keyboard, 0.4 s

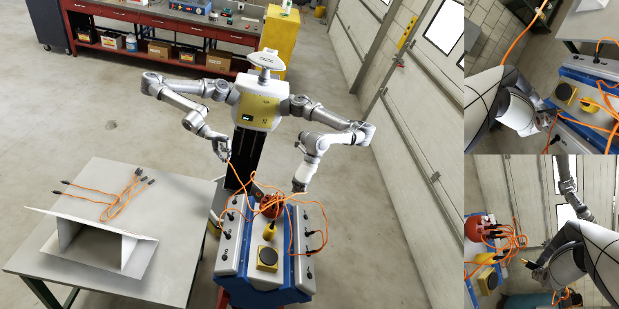R 93 856 922, 35 64 -68, 94 -26 23, 0, tips 17 40 133, 18 60 135, 7 48 68, -11 47 60. L 417 866 779, 22 98 2, 56 -14 82, 0, tips 17 -41 133, 18 -62 135, 7 -48 67, -11 -47 60. Base. Camera 1200, 10 66 74, 99 -14 0

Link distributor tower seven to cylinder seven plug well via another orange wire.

R> d73 r2 w9 k6 q10 j4 L> d31 f43 s41 k6 j1
